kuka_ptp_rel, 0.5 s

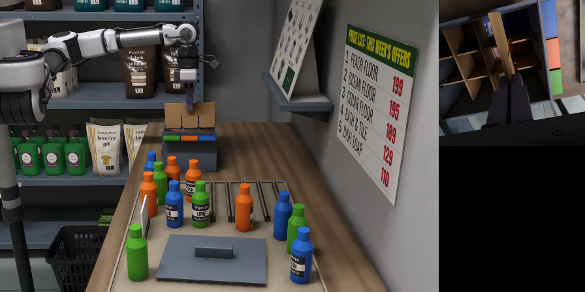R joints -93 100 82 97 -100 -96 -6, 617 356 200, 1 0 -100, 0 -100 0, 2. Torso joints 649. Base. Camera 668 -1063 587, 3 94 -34, 100 -3 1

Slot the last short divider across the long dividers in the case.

PTP_REL {A1 -0.34, A2 -3.19, A3 4.17, A4 1.71, A5 3.67, A6 3.83, A7 -0.50}
GRIP(0.0)
SET_base({forward -0.3, left -0.1, turn_left 0.01})
